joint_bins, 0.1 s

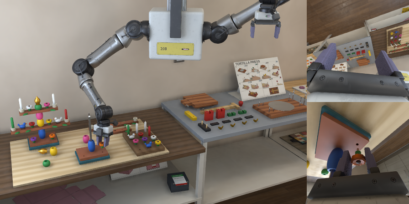R joints 21 56 -63 97 39 -58 64, 389 -369 102, 17 -5 -98, 29 96 0, 32. L joints -9 124 23 106 126 -91 27, 405 414 718, 0 0 -100, 0 -100 0, 94. Torso joints 616. Base. Camera 1999 90 1037, -92 -10 -39, -11 99 0

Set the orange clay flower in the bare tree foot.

128 127 128 127 128 129 128 78 128 128 128 128 128 128 128 255 128 128 128 128
